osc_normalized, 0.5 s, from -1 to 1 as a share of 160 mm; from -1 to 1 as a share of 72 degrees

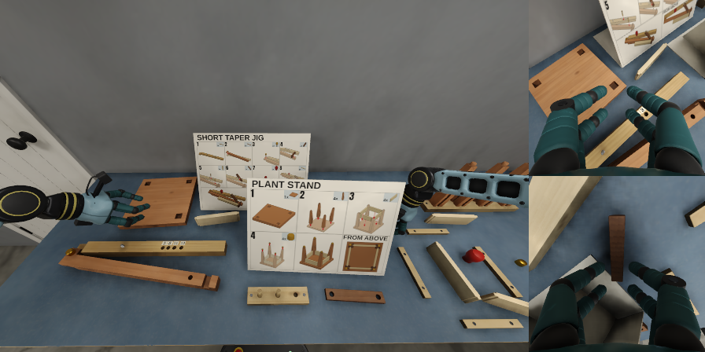R 454 -405 51, -4 15 -99, -63 -78 -9, 30, tips 19 -23 131, 19 23 131, -19 23 131, -19 -23 131. L 441 368 174, 50 -41 -76, -64 -77 -1, 25, tips 18 21 131, 19 -21 131, -19 -21 131, -19 21 131. Base. Head 0 45. Camera 134 0 614, 71 0 -71, 0 -100 0

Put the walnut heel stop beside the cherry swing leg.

[0.004, 0.000, -0.055, 0.000, 0.003, -0.005, 0.58, 0.000, 0.032, 0.000, 0.000, -0.037, -0.001, 0.000, -0.037, -0.001, 0.000, 0.037, -0.001, 0.002, 0.001, -0.001, 0.000, 0.000, 0.000, 0.54, 0.000, 0.000, 0.000, 0.000, 0.000, 0.000, 0.000, 0.000, 0.000, 0.000, 0.000, 0.000, 0.000, 0.000, 0.000, 0.000, 0.000]
